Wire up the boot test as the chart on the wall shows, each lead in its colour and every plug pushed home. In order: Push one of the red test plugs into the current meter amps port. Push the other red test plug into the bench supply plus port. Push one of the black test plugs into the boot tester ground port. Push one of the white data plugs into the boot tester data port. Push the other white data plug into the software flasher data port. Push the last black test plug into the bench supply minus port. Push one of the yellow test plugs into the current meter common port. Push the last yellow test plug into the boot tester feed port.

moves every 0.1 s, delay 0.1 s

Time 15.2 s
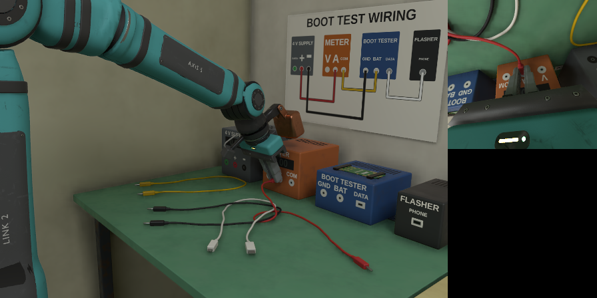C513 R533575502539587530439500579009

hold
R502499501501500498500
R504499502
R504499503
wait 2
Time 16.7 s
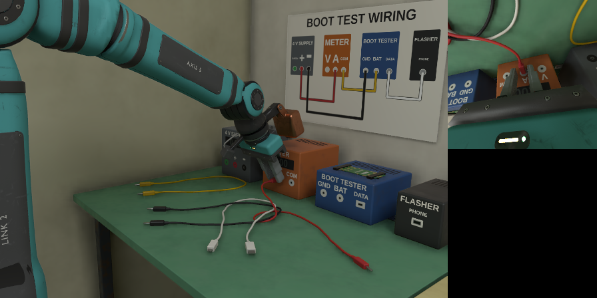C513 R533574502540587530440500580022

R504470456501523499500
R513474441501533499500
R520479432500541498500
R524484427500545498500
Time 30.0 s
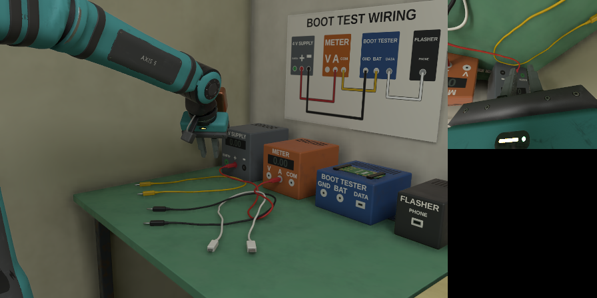C513 R491562514507584554401500513025

R476500451498451500500
R476503448497449500500
R476505446497448499500
R477508446497448499500
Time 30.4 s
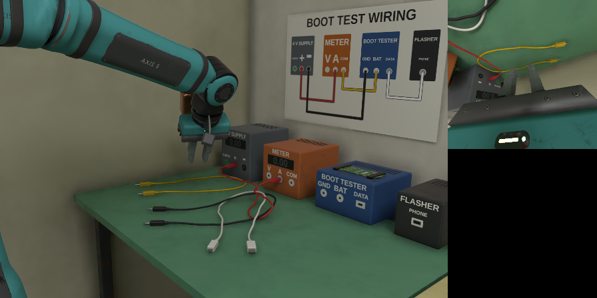C513 R483562499478585548409501458025

R477511448498450499500
R479513453497453499500
R481515461498459499500
R483517470498466499500
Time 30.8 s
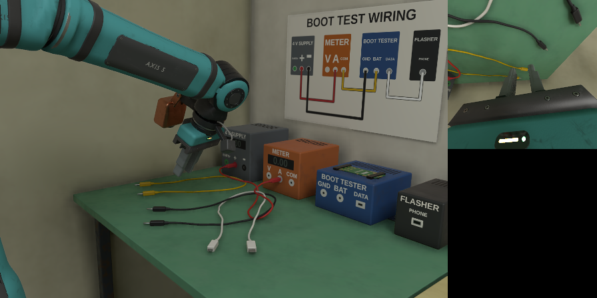C513 R475565481457586527448501415025

R486517481498475499500
R489516490498483499500
R493511497498490499500
hold
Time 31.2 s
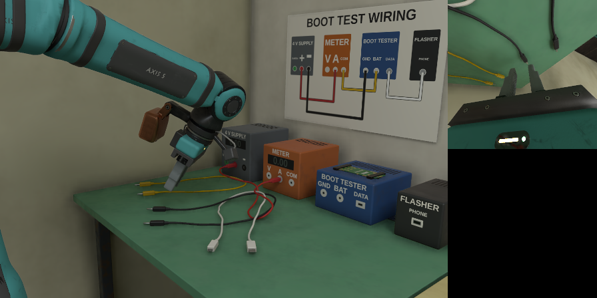C513 R470571474452587511480501402025

hold
hold
R497503499500495500500
R494508500500491500500
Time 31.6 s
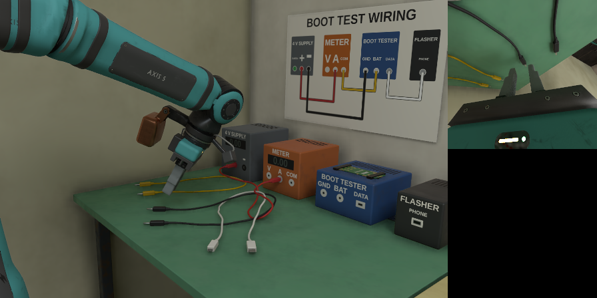C513 R469573474452587508484500401025

R492513500500488499500
R490515501500489499500
R490517500500492499500
R489517500
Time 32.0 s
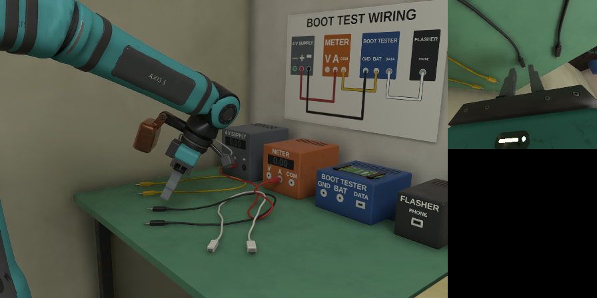C513 R467577474452588502495500400025

R490516499
R492513499
R495508499
hold
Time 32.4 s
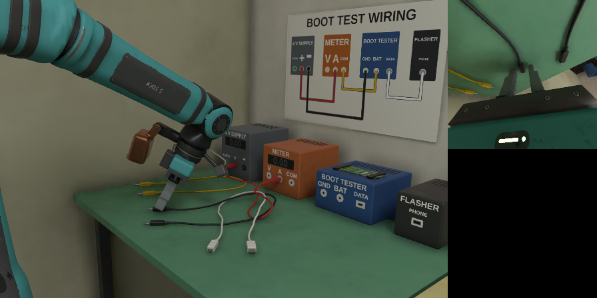C513 R464583474452588500499499400025

hold
hold
R499499499500500500475
hold
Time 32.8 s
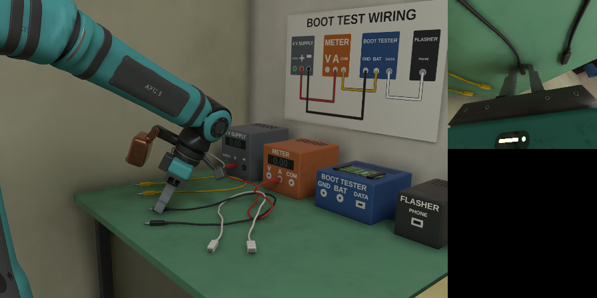C513 R463584474452588500499500400025

hold
hold
R499498499
R499492500501504500500
R500483501501510500500
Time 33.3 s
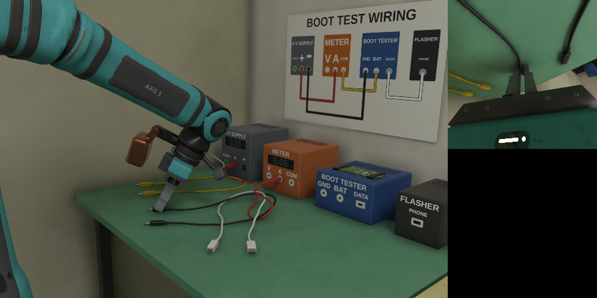C513 R463584474452588500499499400009

R504470501500521500500
R509461501500530500500
R522459500500538500500
R535464499501544500500
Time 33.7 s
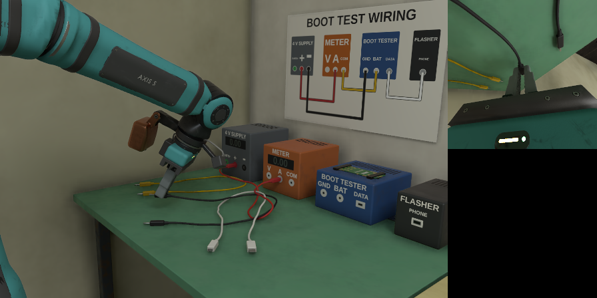C513 R465574475454588512473499404009

R548472497501547500500
R556478496501548499500
R561484494500548499500
R565489493500548499500
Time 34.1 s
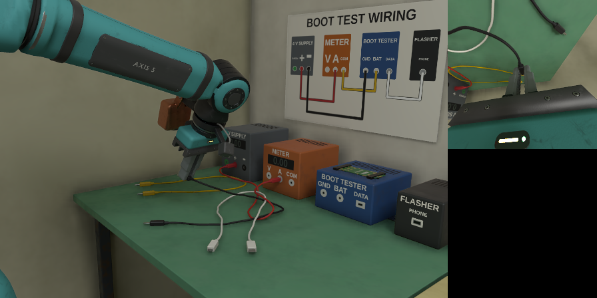C513 R482564474467587535427500432009

R566493492500549499500
R567496491500549499500
R567500490500549498500
R567504489500548498500
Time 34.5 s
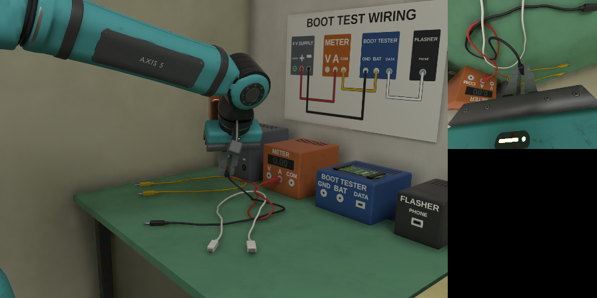C513 R504562471491588547401499484009

R565508490500547498500
R562510491500544498500
R555511493500540498500
R548512495500535499500
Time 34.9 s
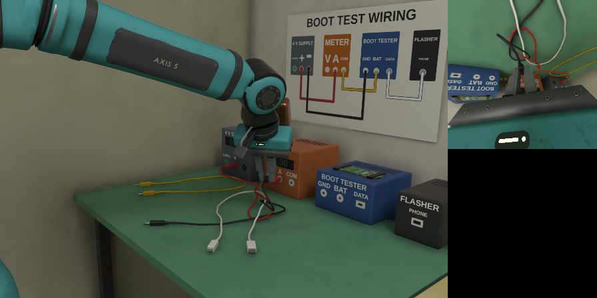C513 R527565468518588545407499538009

R540513499500529499500
R535515503500525499500
R530517507499521499500
R526517510499518499500
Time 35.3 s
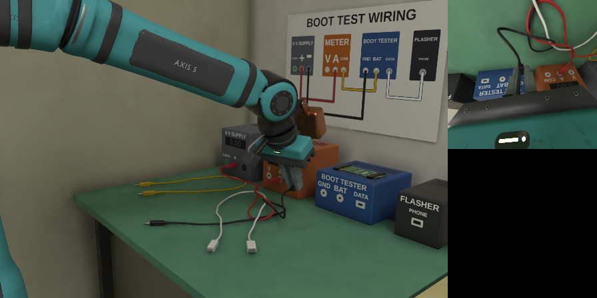C513 R541569467532587536426499567009

R521515511499514499500
R514512509500510499500
R508507505
hold
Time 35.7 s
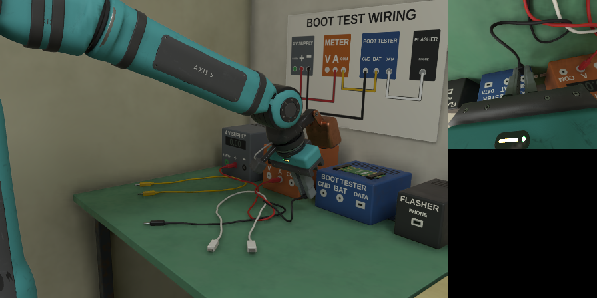C513 R548575471538588530438500579009

hold
R499499500
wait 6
R501499500
R503499500500501500500
R505499500
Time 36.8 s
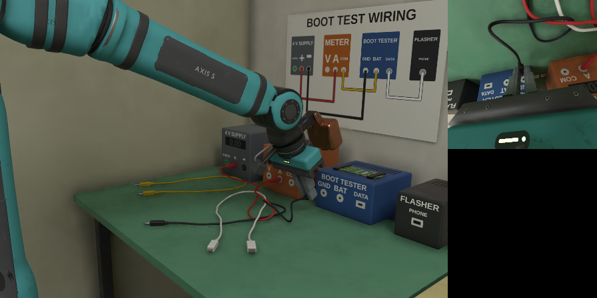C513 R548575471539587530439500579009

R506499500
R506498501
R506498503
R505498504501500499500
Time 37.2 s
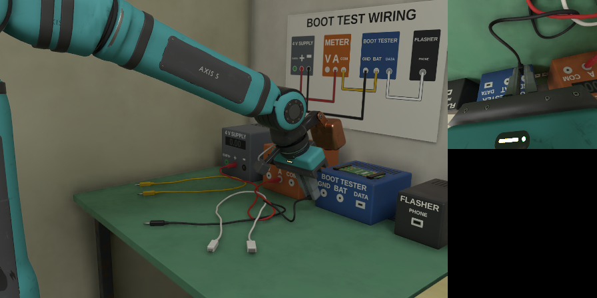C513 R550575471539587529439500579009

R505499504
R504499503
R504499503
R505499504
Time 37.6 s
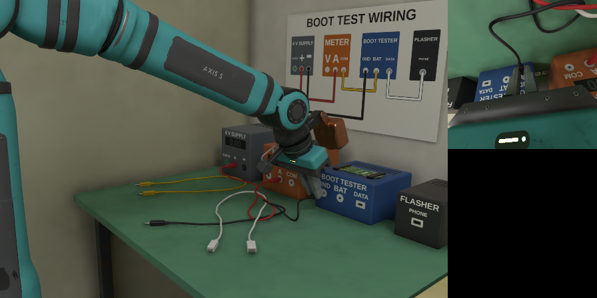C513 R552575473539587530439500580009

R505499504
R506499505
R505499504
R506500505
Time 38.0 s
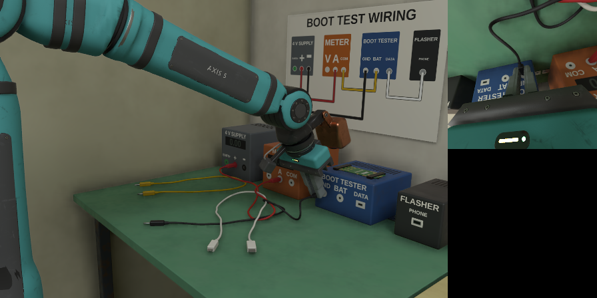C513 R554575474539587529439500579009

R507500506
R508500507
R508500507
R509500507
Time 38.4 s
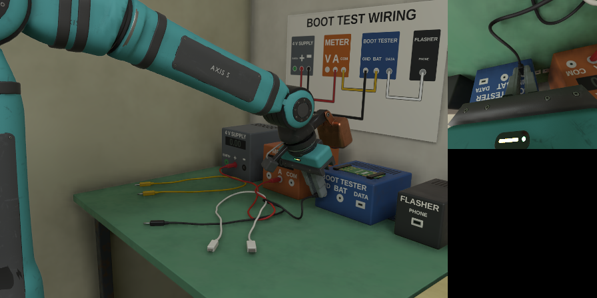C513 R555575475538588529439500580009

R500499500500500500500
R500500500501500499500
hold
hold
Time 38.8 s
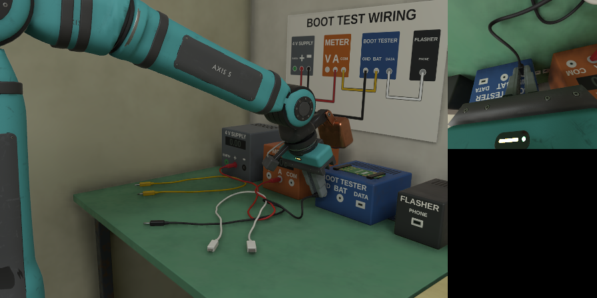C513 R555575475537588529439500580009

hold
R500499501
hold
R501500502501500499500
R503500503
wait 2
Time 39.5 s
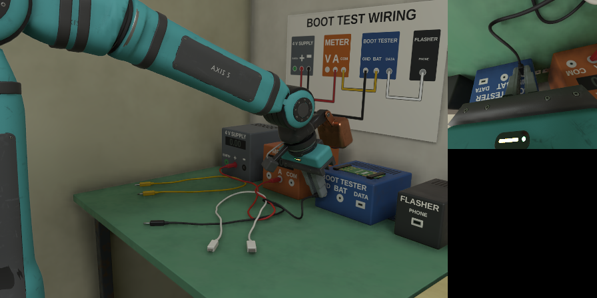C513 R555575475538588529439500580009

R502500502
R501500501501500498513
R500500501
hold
hold
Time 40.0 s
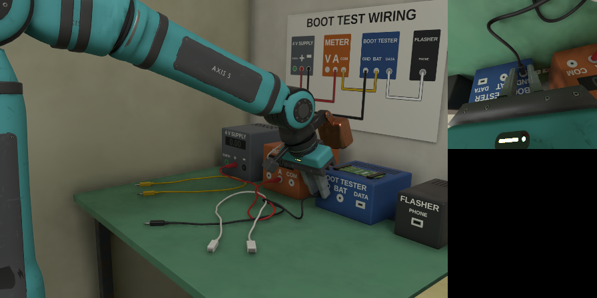C513 R555576475539587529439500580022

R498496498500500500500
R494488495500502500500
R487478490500506500500
R477471482500516500500
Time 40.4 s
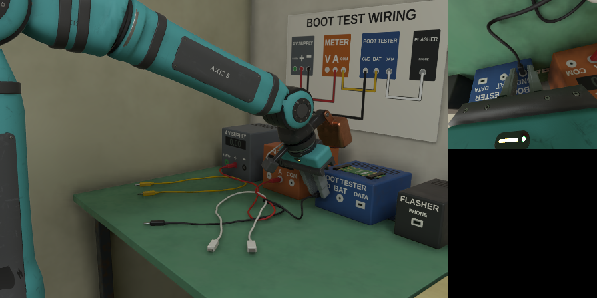C513 R555575475539587529440500580022

R470472476500528500500
R467478473500537500500
R467484473500541500500
R467489473499544500500
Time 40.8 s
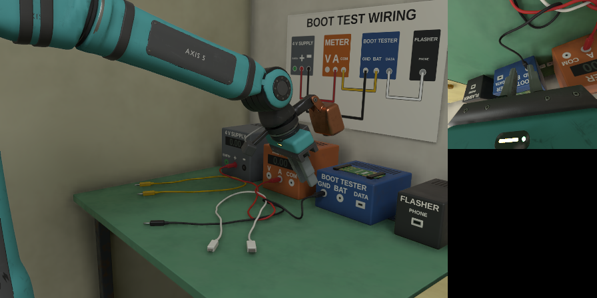C513 R546566468546587518463500593022

R466491473499547500500
R464493472499549500500
R462495471500549500506
R461498471500549501500
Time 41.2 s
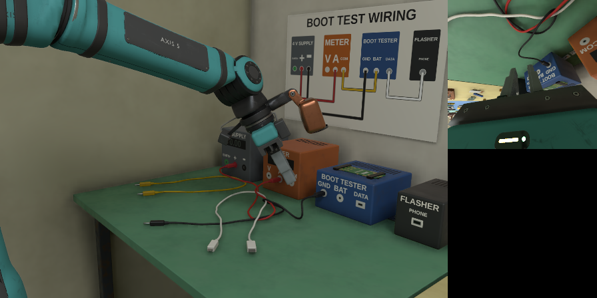C513 R534562459548587492517500599022

R460500472499549501500
R459502473499550501500
R459504473499550501500
R458506474500550501500
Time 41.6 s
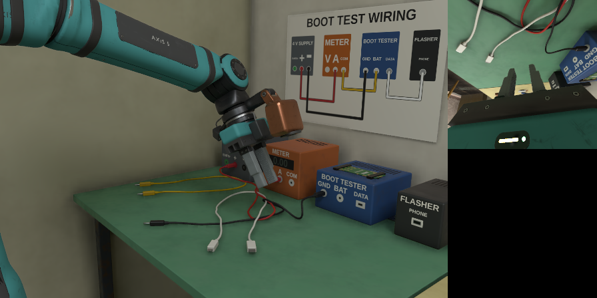C513 R521562449536587467568499573028

R458509474500549502500
R459511476500547502500
R463513477500544502500
R469514480499538502500
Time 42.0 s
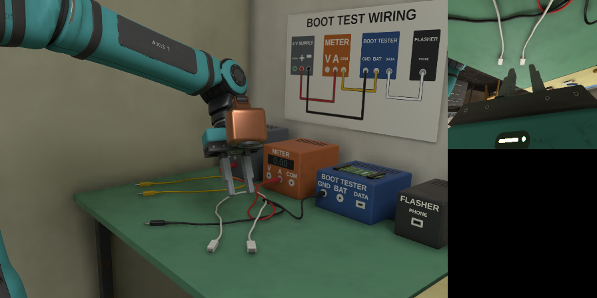C513 R507565440512588454597499523028

R476515483500532502500
R483516487500523502500
R489515490500516501500
R495510493500509500500
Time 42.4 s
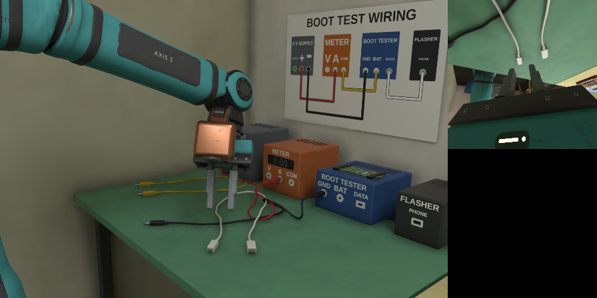C513 R498570434492588453599500483028

hold
R499501499
hold
hold
hold
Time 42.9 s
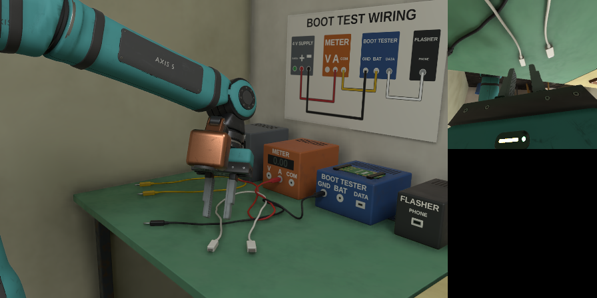C513 R497573433488588453597500475028

R498507494500501500500
R497516489501502500500
R496522486
R496521487501502500500
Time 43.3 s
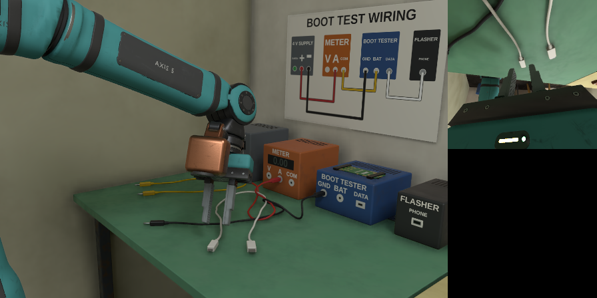C513 R496576431487588454597500474028

R496518489
R497516491
R498510493
hold
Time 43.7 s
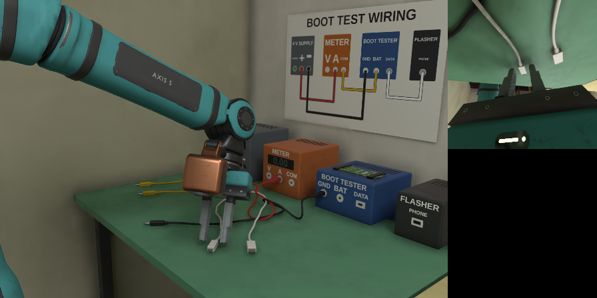C513 R495583427487588455596500473028

hold
hold
R499499500500500500472
hold
hold
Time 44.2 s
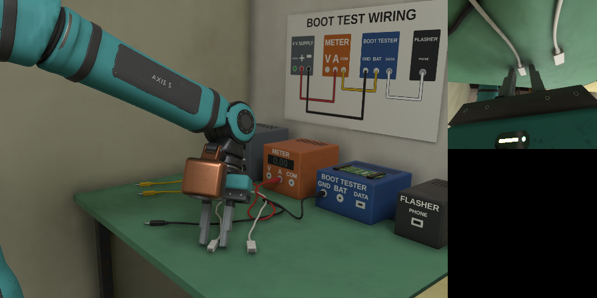C513 R495584427487588455596500473018

hold
R499498499500499500500
R500492499500495500500
R501483499500489500500
R505470500500480500500
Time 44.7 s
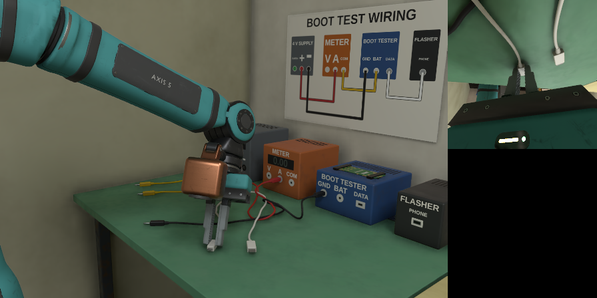C513 R495583427487588454597501474011

R510462501500471500500
R520461504500462499500
R530465506500457499500
R540473509500454499500
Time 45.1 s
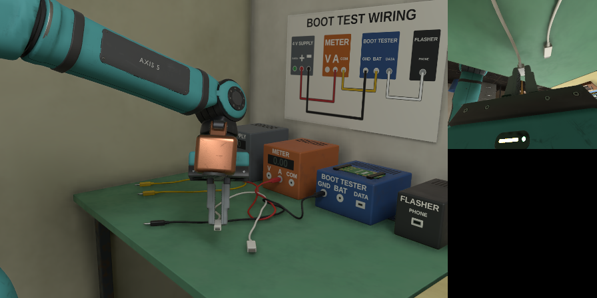C513 R498572427501588453600501504011

R546480511500452499500
R550486513500452499500
R551490514500452498500
R552493515500452498500
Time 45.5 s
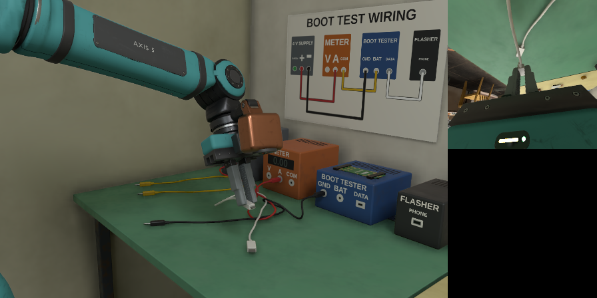C513 R513565431526588461582501557011

R551496516500451498500
R550499516501451499500
R549502516501452499500
R547504516501454499500
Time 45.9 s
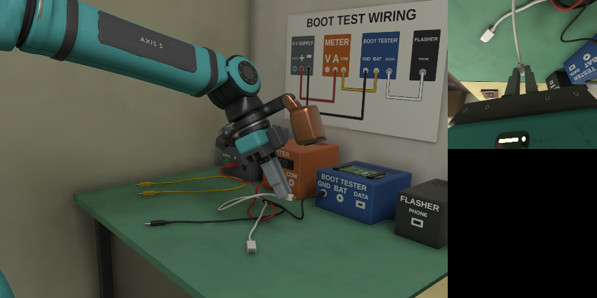C513 R531563436543588481538501593011

R545506516501456498500
R541508516502460498500
R537510515502463499500
R533512515501468499500
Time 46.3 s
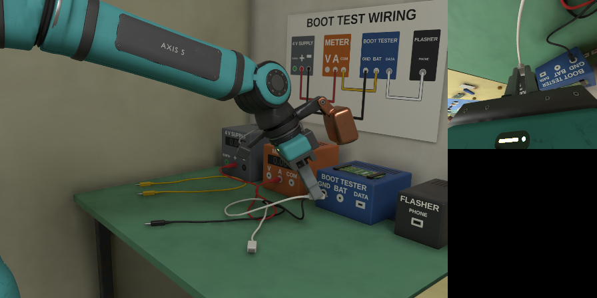C513 R547565442547588506485501599011

R530514515501472499500
R526516516501477499500
R523517516501481500500
R518515514500486500500
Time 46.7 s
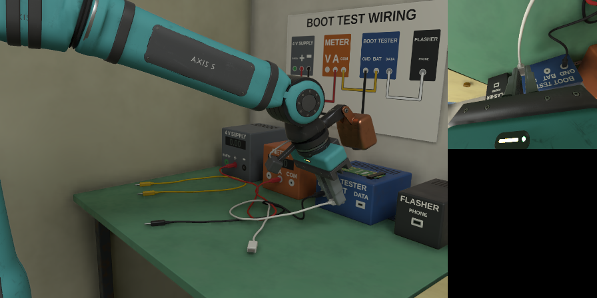C513 R558570447543587523452500588011

R514512512500490500500
R508507507500494500500
R503503503501497500500
hold
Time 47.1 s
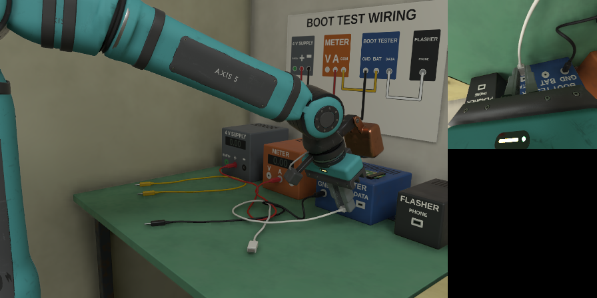C513 R563575452539588529440500580011

R499499500
hold
hold
R500499500
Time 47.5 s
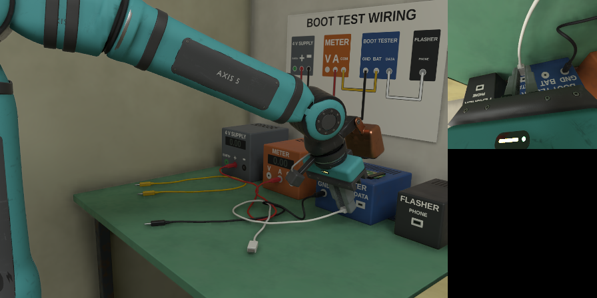C513 R564575452539587530439500579011

R502499500
R504499501
R506499501499500499500
R506499502
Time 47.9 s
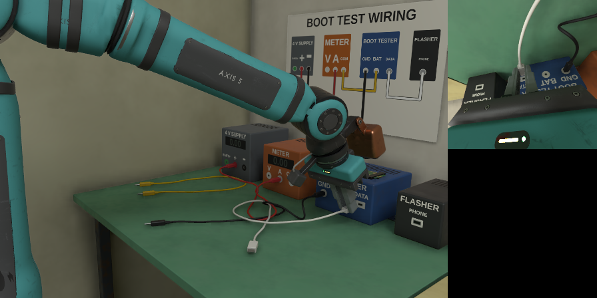C513 R565575452539587530439500579011

R505498503
R504498504
R504498504
R504499504
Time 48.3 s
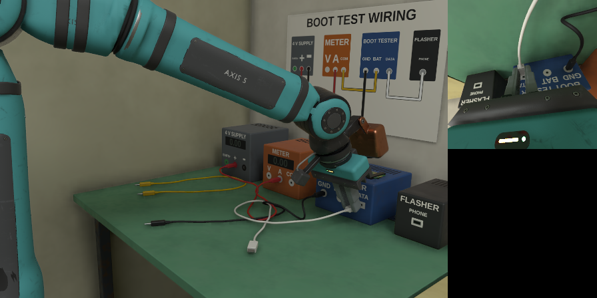C513 R567575453539587529439501579011

R504499504
R504499504
R505499504
R505499504
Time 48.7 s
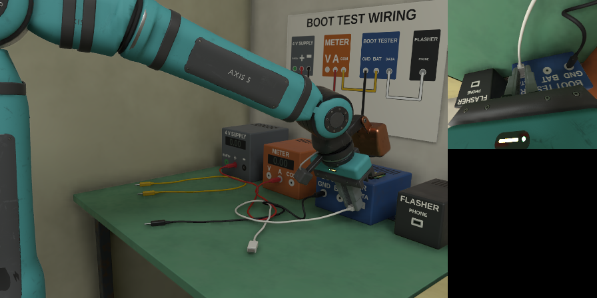C513 R568575454539587529439501579011

R506499504
R506500505501500499500
R506500505
R507500506
